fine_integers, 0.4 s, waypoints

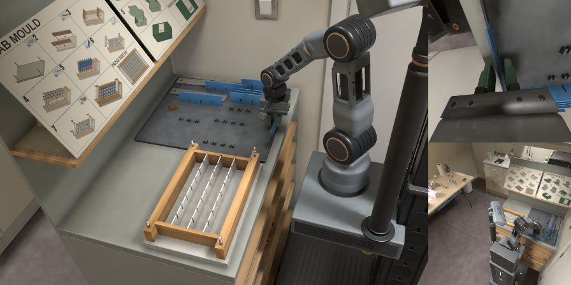R 325 -146 46, 0 0 -100, 100 5 0, 20. Base. Camera 18 934 968, 34 -66 -67, -92 -37 -10
32451,-14612,4627,-21700,-22712,-17,2044,0,0,0

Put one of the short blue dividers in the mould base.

32421,-14594,4596,-21701,-22711,10,44,0,0,0
